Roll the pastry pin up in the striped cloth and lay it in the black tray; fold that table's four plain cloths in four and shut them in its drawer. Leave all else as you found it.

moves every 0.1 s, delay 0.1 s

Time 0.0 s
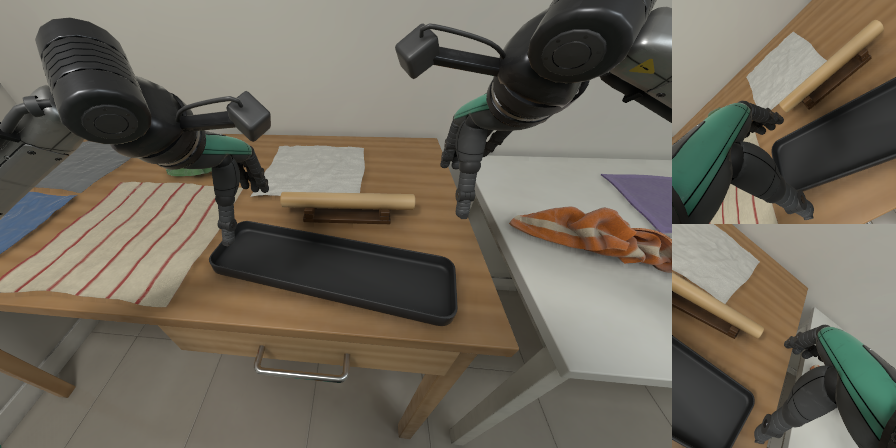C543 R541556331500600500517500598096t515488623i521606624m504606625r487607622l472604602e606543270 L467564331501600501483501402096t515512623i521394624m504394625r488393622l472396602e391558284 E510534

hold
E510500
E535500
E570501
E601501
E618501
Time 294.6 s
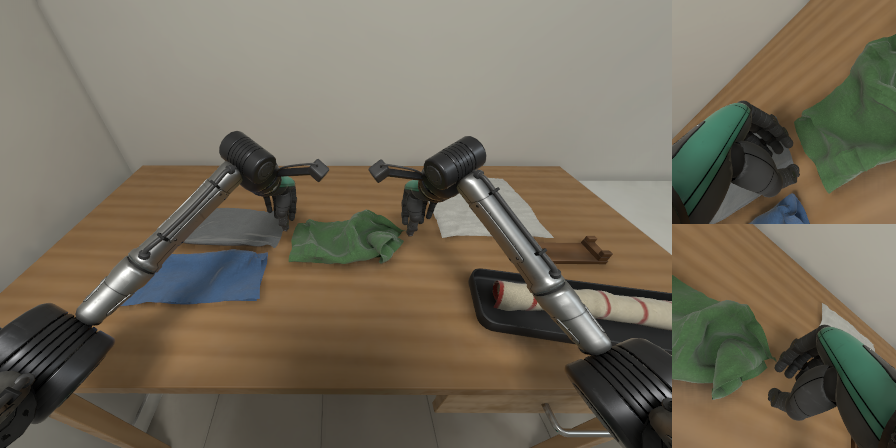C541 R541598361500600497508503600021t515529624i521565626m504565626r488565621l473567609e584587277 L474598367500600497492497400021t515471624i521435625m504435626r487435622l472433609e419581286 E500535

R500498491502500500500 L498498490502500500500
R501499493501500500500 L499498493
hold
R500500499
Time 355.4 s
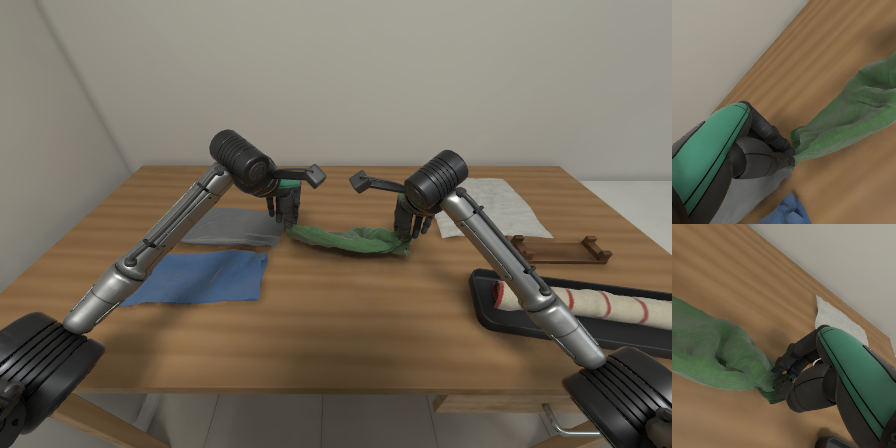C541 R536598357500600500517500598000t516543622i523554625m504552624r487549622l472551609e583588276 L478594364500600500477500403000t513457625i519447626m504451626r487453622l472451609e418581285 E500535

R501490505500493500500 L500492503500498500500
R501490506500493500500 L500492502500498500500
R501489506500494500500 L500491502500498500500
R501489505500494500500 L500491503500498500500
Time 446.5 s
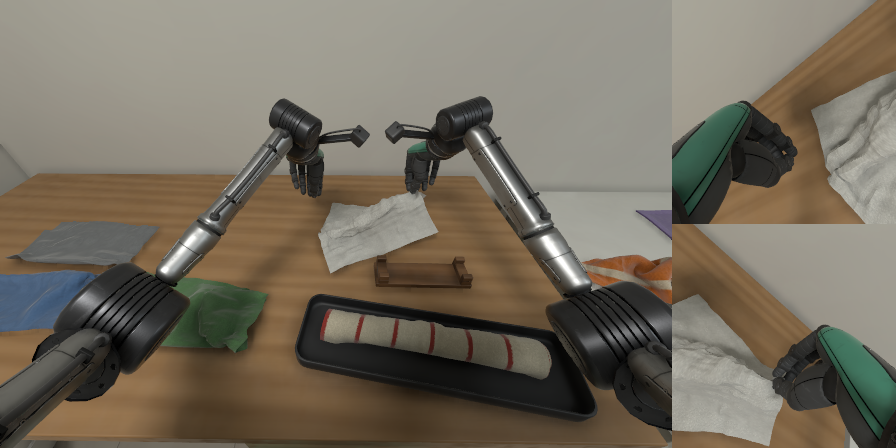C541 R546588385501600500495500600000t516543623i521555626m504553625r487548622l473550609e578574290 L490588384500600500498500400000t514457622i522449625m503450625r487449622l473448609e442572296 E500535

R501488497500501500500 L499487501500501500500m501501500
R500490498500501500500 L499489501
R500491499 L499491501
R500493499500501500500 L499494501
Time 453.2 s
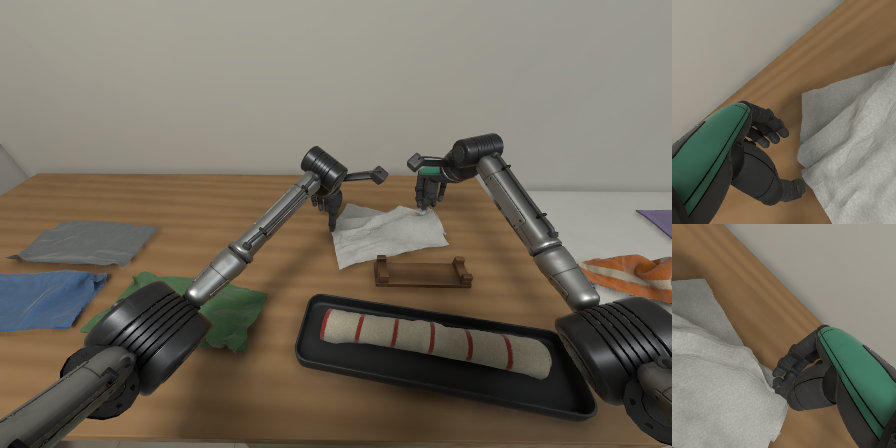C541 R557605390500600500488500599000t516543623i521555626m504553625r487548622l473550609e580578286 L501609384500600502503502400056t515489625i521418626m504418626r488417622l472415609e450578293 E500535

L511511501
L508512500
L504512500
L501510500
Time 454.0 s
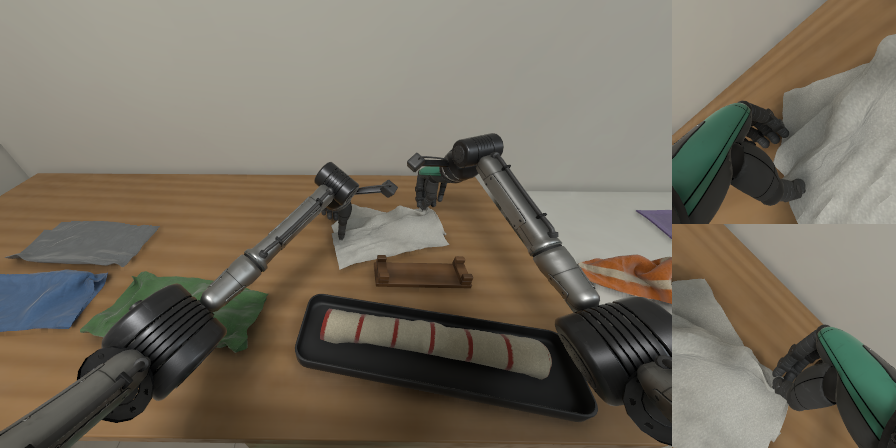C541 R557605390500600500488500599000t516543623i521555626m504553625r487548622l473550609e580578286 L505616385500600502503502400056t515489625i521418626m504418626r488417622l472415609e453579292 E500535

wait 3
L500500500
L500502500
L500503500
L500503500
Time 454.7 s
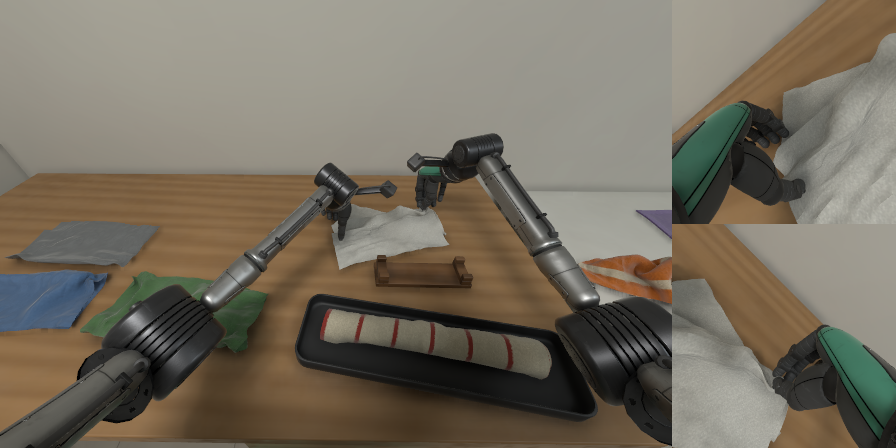C541 R557605390500600500488500599000t516543623i521555626m504553625r487548622l473550609e580578286 L505617385500600502503502400056t515489625i521418626m504418626r488417622l472415609e453579292 E500535

L500503500
L500503500
L500503499
L500504499
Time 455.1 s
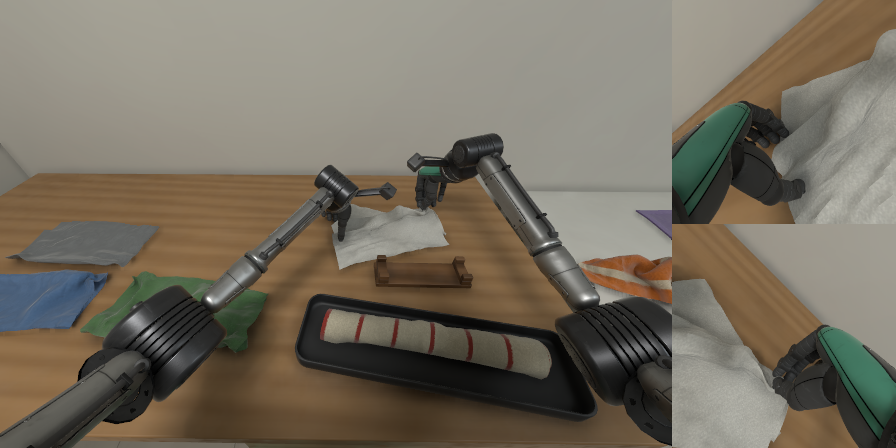C541 R557605390500600500488500599000t516543623i521555626m504553625r487548622l473550609e580578287 L505618385500600502503502400055t514489625i521418626m504418626r488417622l472415609e453579292 E500535

hold
L500503500
Lt501500500
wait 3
L500504500t502500500
hold
hold
L500503500500500500500t502500500
hold
Lt503500500
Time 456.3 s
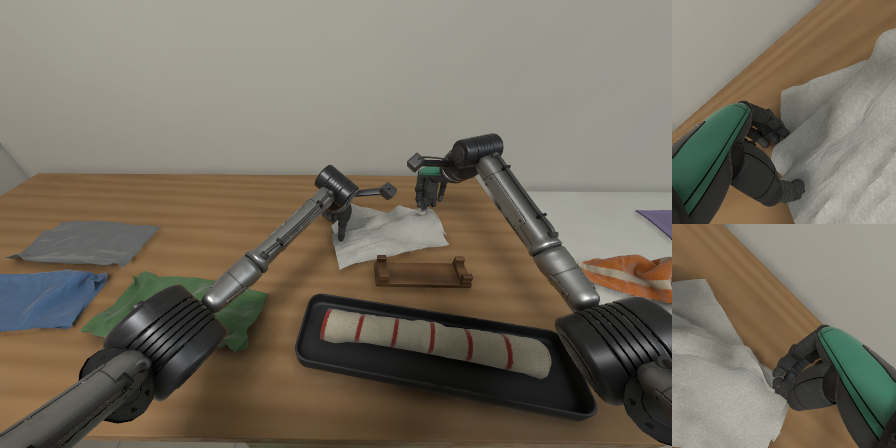C541 R557605390500600500488500599000t516543623i521555626m504553625r487548622l473550609e581578287 L505618385500600502503502400056t514489624i521418626m504418626r488417622l472415609e453579292 E500535

Li501499499
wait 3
Lt501497501i500503501m500503500r500503500l500502500
Lt501491501i500509501m500509500r500508500l500508500
Lt500488500i500512500m500512500r500512500l500511500
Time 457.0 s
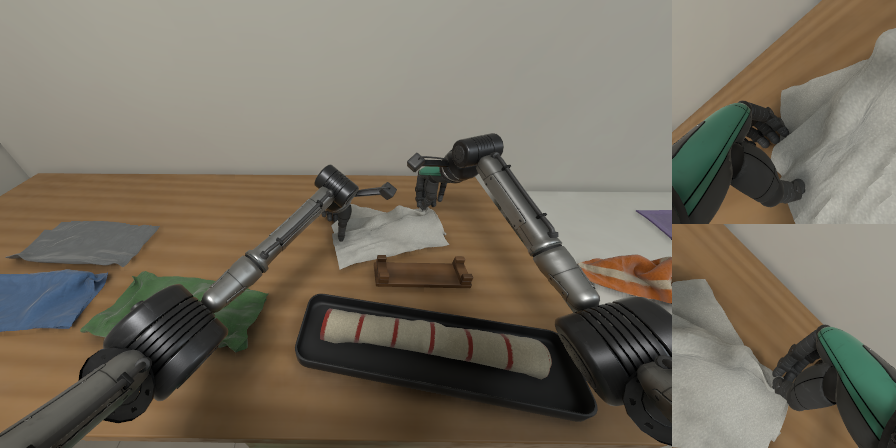C541 R557605390500600500488500599000t516543623i521555626m504553625r487548622l473550609e581578287 L505618385500600502503502400054t515489624i521419625m504420626r488419622l472417609e453579292 E500535

L499504500i500512500m500513500r500512500l500511500
Lt501489500i500512500m500511500r500512500l500511500
Lt501489500i500506500m500506500r500506500l500505500
L499503500t501489500i500505500m500504500r500504500l500505500
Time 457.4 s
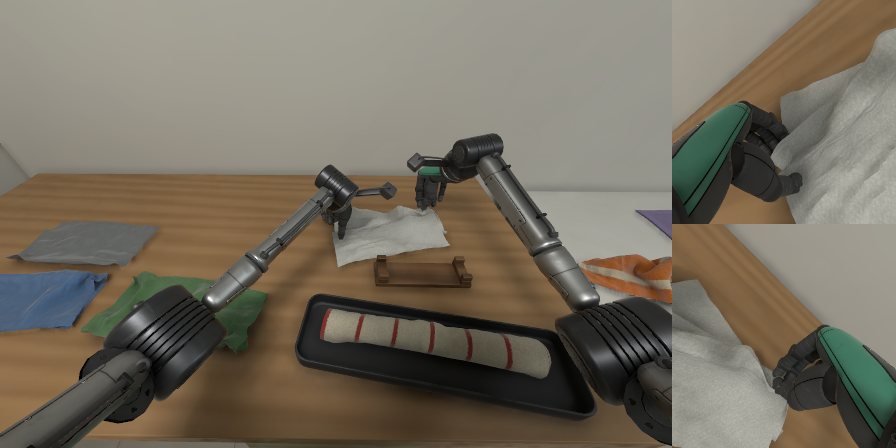C541 R557605390500600500488500599000t516543623i521555626m504553625r487548622l473550609e580578287 L505618385501600502503502400029t514479625i521434626m504435626r488434622l472431610e453579292 E500535

Lt501490498i499507499m500505499r500507500l500508500
Lt502481494i499513496m501508497r500510500l500511500
L499503501t502479492i499515495m501509497r500509500l500509500
Lt501489497i500508498m500505499
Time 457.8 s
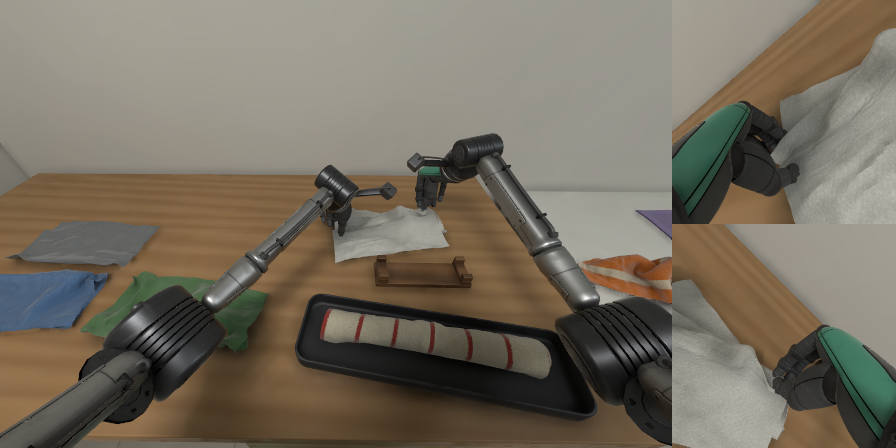C541 R557605390500600500488500599000t516543623i521555626m504553625r487548622l473550609e580578286 L505618385500600502503502400004t516463622i521445623m504442624r487443622l472441610e453579292 E500535

L500501500t500498500i500503500
L500502499t500500501i500502500r500502499l501502500
Lt500501501m500502500r500503500l501503500
L500503500t500502501i500501501m500501501r500503500
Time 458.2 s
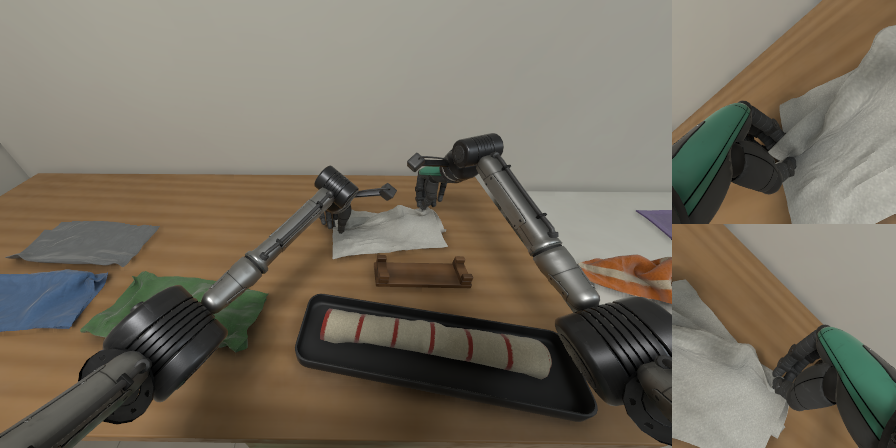C541 R557605390500600500488500599000t516543623i521555626m504553625r487548622l473550609e581578287 L505618385500600502503502400002t516463622i521446624m504445624r487447622l472445610e453580292 E500535

Lt500502501l500503500
Lt500502501r500502500
L500504499m500502500r500502500l500502500
Lr500502500
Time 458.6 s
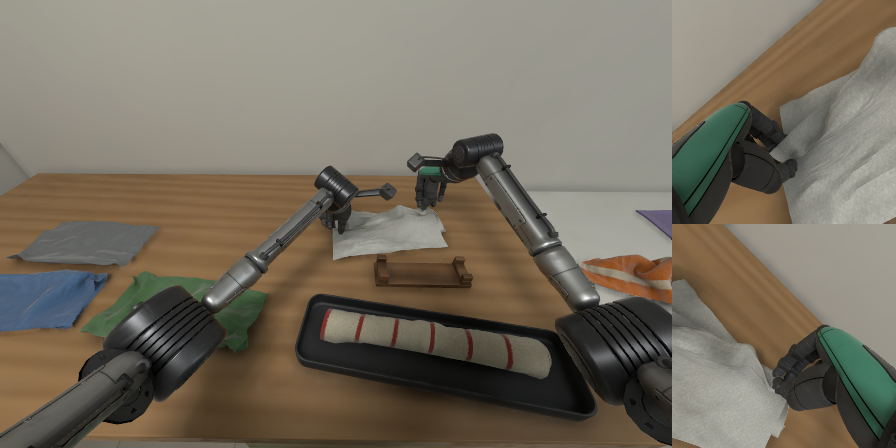C541 R557605390500600500488500599000t516543623i521555626m504553625r487548622l473550609e581578287 L505618385501600503503503400003t515465623i521448625m504446625r487451622l472449610e453579292 E500535

Ll500502500
L500503499t500502501r500501500
hold
Lr500501500
hold
Lm500501500
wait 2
Lt500497499i500503499m500502499
Lt501489497i500507498m500504498
Lt502482493i499511496m501506497
L500502500t502480492i499511495m501506497r500501500l500501499
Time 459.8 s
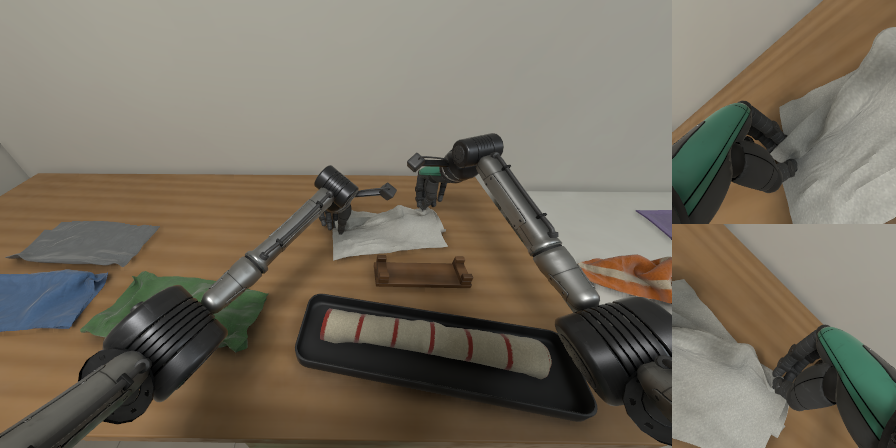C541 R557605390500600500488500599000t516543623i521555626m504553625r487548622l473550609e581578287 L505618385501600502503502400001t515464623i521448625m504448625r487452622l472450610e453579292 E500535

Li499512495
hold
L500502499m500507497
Lt502480492
hold
Li499513495
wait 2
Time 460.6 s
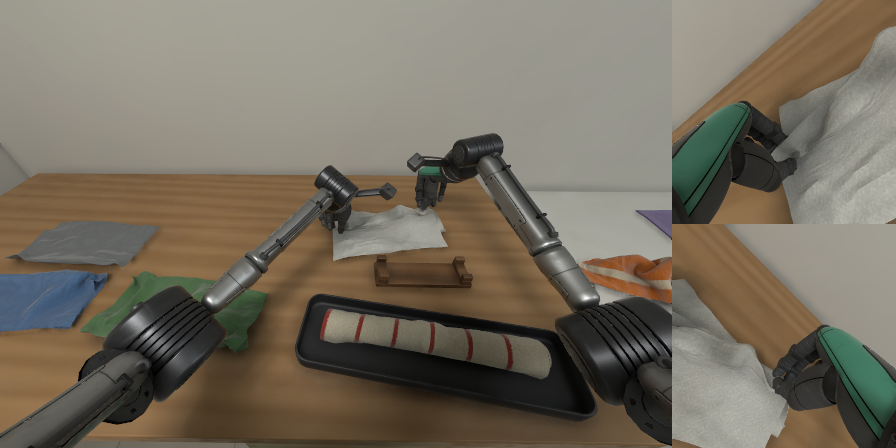C541 R557605390500600500488500599000t516543623i521555626m504553625r487548622l473550609e581578287 L505618385500600502503502400000t515463623i522449625m504449625r487453622l472451609e453579292 E500535

Lm501507497
hold
R500499500 L500500500
L500498500e497496503
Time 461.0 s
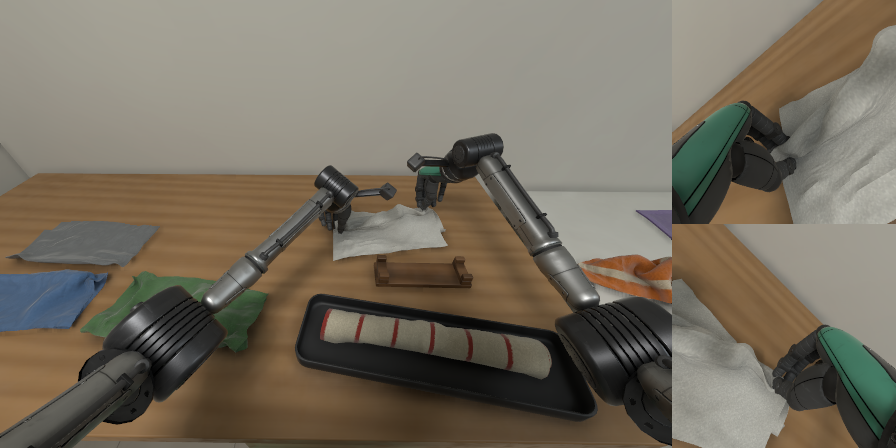C541 R557605390500600500488500599000t516543623i521555626m504553625r487548622l473550609e581578286 L505618385500600502503502400000t515462623i523449625m505450625r487453622l472451609e453579292 E500535

R500498500 L500495500e496494504
R500497500 L499492500e496494504
R500496499 L499490500e498495505
R500495499 L499488500499500501500
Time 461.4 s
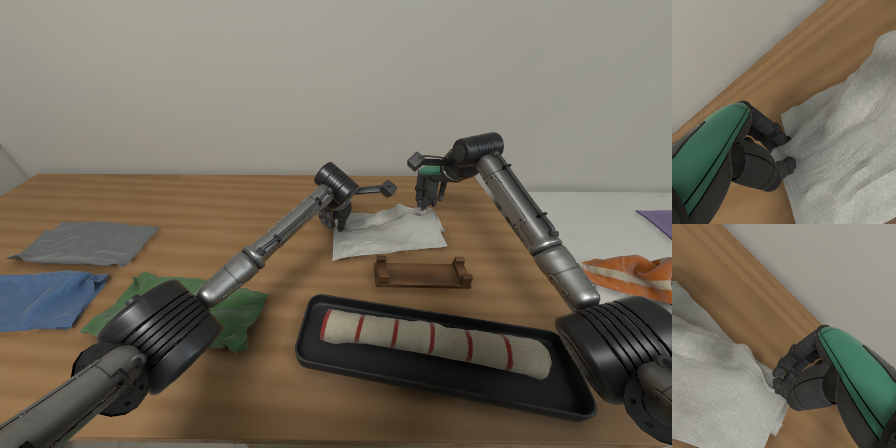C541 R557604390500600500488500599000t516543623i521555626m504553625r487548622l473550609e581578287 L505615385500600502503502400000t515462623i523450625m505450625r487453622l472451609e451577293 E500535

R500494499500501499500 L500486500
R500492499 L500485501499501500500
R500492498500501500500e504497500 L498485501
R500491497500502500500e505497500 L497484501499502500500
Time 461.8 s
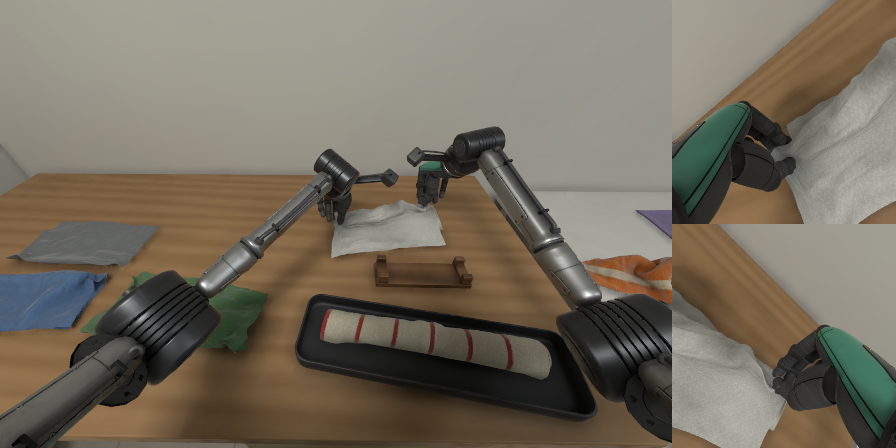C541 R557601389500600500489500599000t516543623i521555626m504553625r487548622l473550609e581577287 L504609385500600501502501400000t514462623i523450625m505450625r487453622l472451609e451575295 E500535

R500491497 L498484501
R499490497500501500500 L498484501499502500500
R499488497500501500500 L499485501
R500488497500501500500 L498485500500501500500
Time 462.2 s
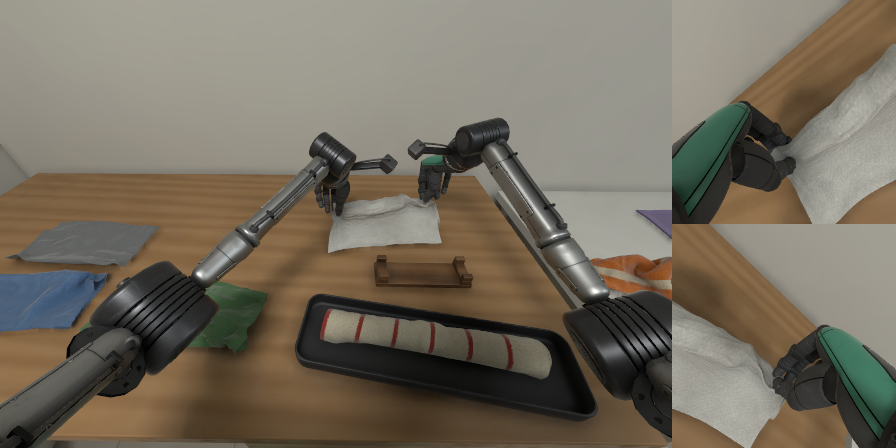C541 R557597388500600500491500600000t516543623i521555626m504553625r487548622l473550609e582576287 L504603386500600499500499400000t514462623i523450625m505450625r487453622l472451609e451572296 E500535

R500487498500501500500 L498485500
R499487497 L497484500500501500500
R499487497500501500500 L498484500
R500487497 L498485500500501500500
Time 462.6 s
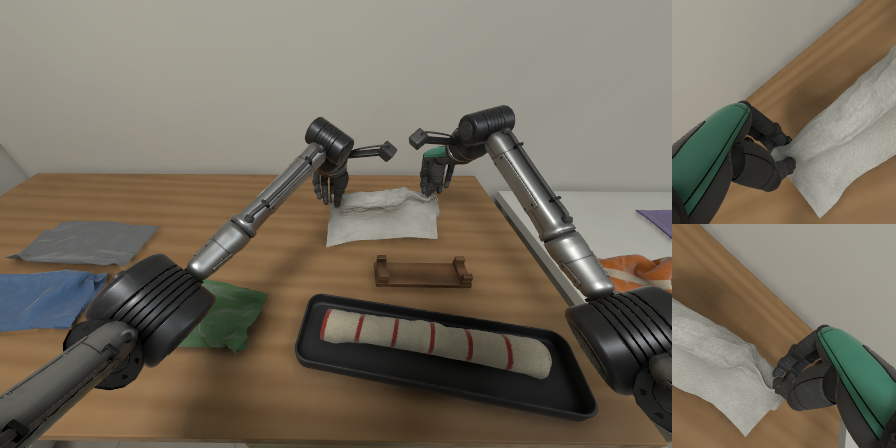C541 R556592387500600500493500600000t516543623i521555626m504553625r487548622l473550609e583574288 L503596386500600500498500400000t514462623i523450625m505450625r487453622l472451609e450570297 E500535

R500486497500501500500 L498485500
R500486497 L498485500500501500500
R500487497500501500500 L498485500
R500488498 L498487500
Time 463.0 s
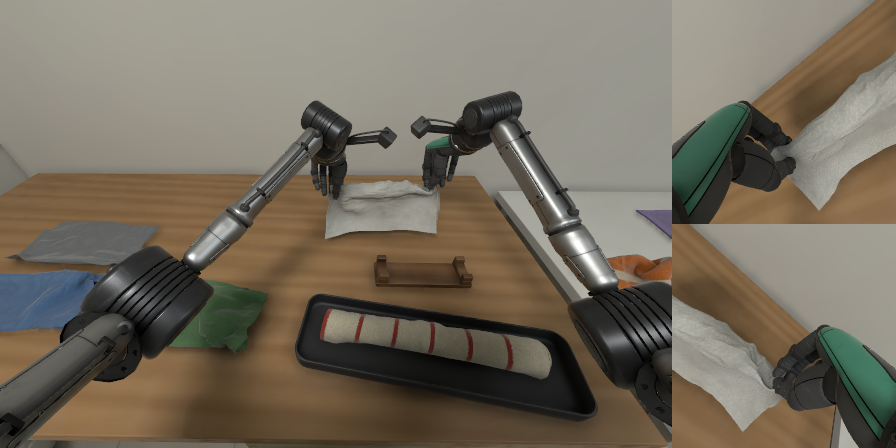C541 R556586386500600500494500600000t516543623i521555626m504553625r487548622l473550609e583573288 L502590386500600500497500400000t514462623i523450625m505450625r487453622l472451609e450568298 E500535

R500489498 L498489500
R500491498500501500500 L498490500500501500500
R500493499 L499492500
R500495499 L499495500
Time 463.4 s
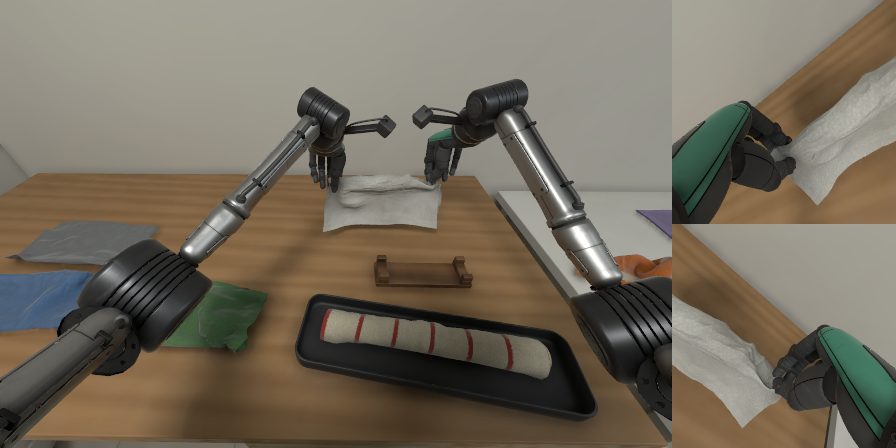C541 R556582385500600500495500600000t516543623i521555626m504553625r487548622l473550609e583572289 L501586386500600500496500400000t514462623i523450625m505450625r487453622l472451609e450567299 E500535

L500497500
hold
R500499500
hold
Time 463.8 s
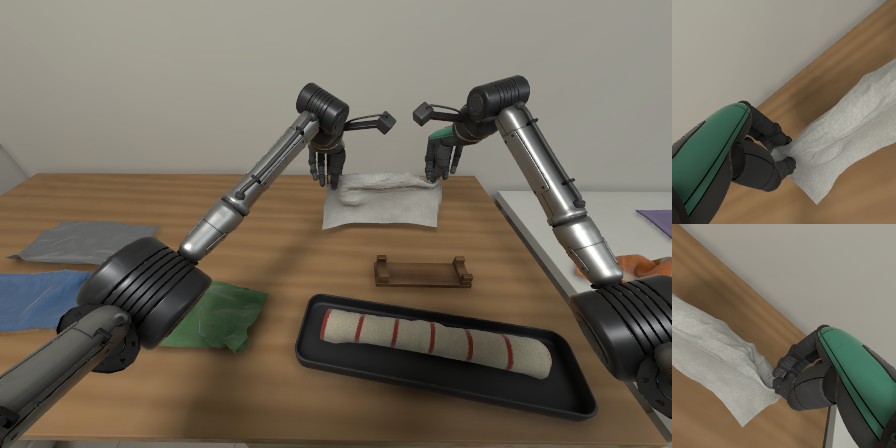C541 R556582385500600500495500600000t516543623i521555626m504553625r487548622l473550609e583571289 L501585386500600500496500400000t514462623i523450625m505450625r487453622l472451609e450566299 E500535

hold
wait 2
B500502500
B500508500
B500518500
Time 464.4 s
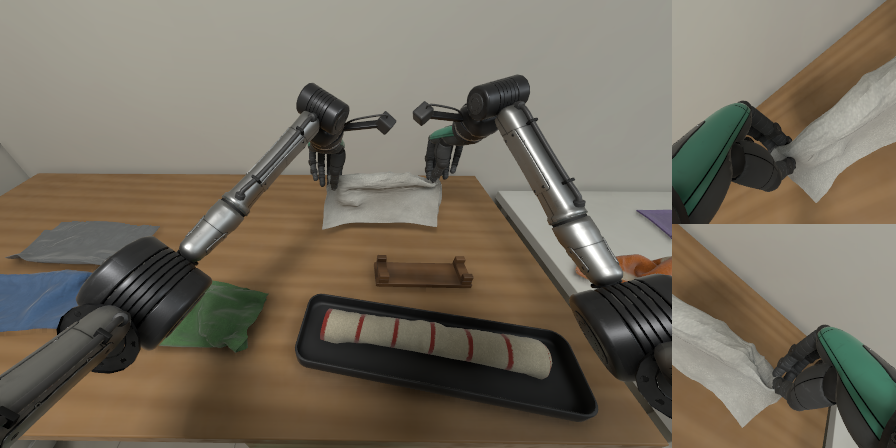C541 R556582385500600500495500600000t516543623i521555626m504553625r487548622l473550609e582571289 L501585386500600500496500400000t514462623i523450625m505450625r487453622l472451609e449566299 E500535

B500528500
B500537499
B500545499
B501552499
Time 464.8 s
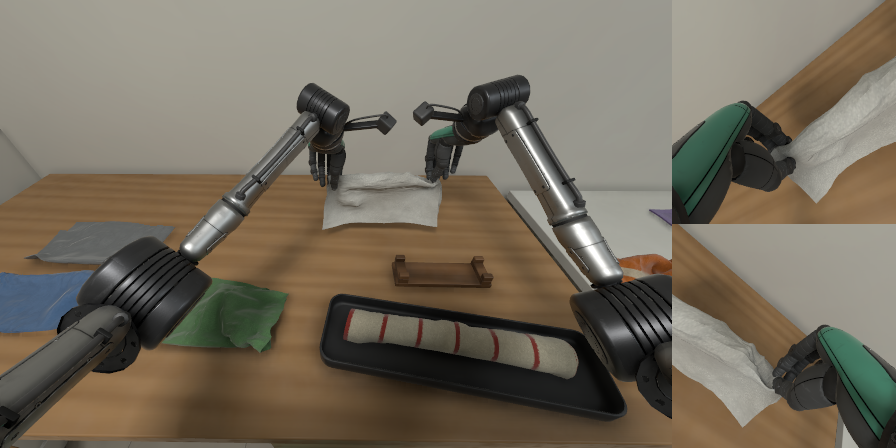C541 R556582385500600500495500600000t516543623i521555626m504553625r487548622l473550609e583571289 L501585386500600500496500400000t514462623i523450625m505450625r487453622l472451609e450566299 E500535

B501558500
B500562500
B500565499
B501566499
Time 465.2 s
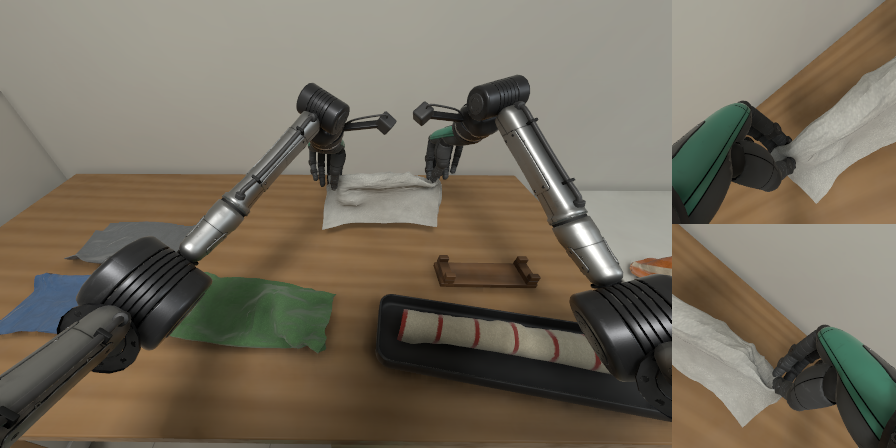C541 R556582385500600500495500600000t516543623i521555626m504553625r487548622l473550609e583571289 L501585386500600500496500400000t514462623i523450625m505450625r487453622l472451609e450566299 E500535

B501567499
B500566500
B500563499
B500558500
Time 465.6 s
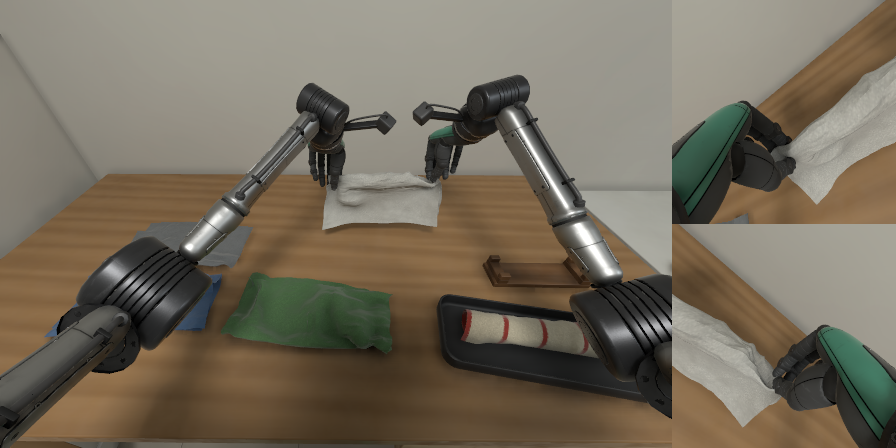C541 R556582385501600500495500600000t516543623i521555626m504553625r487548622l473550609e583571289 L501585386500600500496500400000t514462623i523450625m505450625r487453622l472451609e450566299 E500535

B500552500
B500546500
B501538499
B501530499
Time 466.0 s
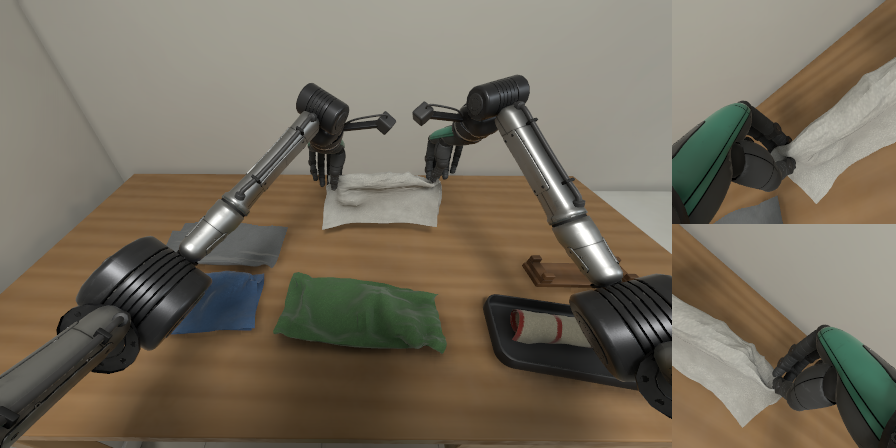C541 R556581385501600500495500600000t516543623i521555626m504553625r487548622l473550609e584571289 L501585386500600500496500400000t514462623i523450625m505450625r487453622l472451609e451566299 E500535

B500520500
B500510500
hold
hold
